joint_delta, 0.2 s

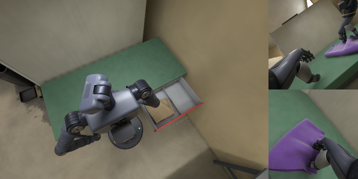R joints -15 23 -42 103 -11 -42 29, 308 -76 848, 2 0 -100, 90 44 2, 57, tips 14 18 126, 21 89 127, 4 92 125, -12 93 121, -28 93 108. L joints -15 46 -80 89 -105 -76 137, 207 191 893, 70 -16 -70, -68 16 -72, 56, tips 15 -11 124, 21 -82 125, 4 -82 125, -13 -83 121, -28 -85 109. Torso joints 934. Base. Camera -177 -26 2183, 33 -19 -92, -47 -88 1

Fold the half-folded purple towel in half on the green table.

R460463521502434487544494t502499498i500492498m500490499r500489500l500491502 L500500500501500500500499t501500500i500500500m500501500r500501500l501500500 B500500500
